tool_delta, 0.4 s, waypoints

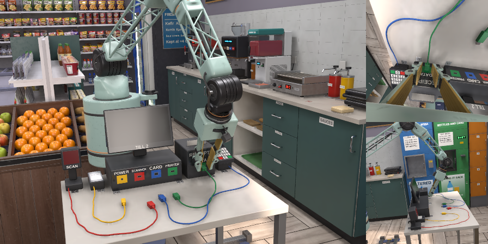R 65 477 1285, -17 87 47, -94 0 -33, 34. Base. Camera 543, -1 24 97, 100 3 0

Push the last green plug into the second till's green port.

R500501487500500500500 B500500500
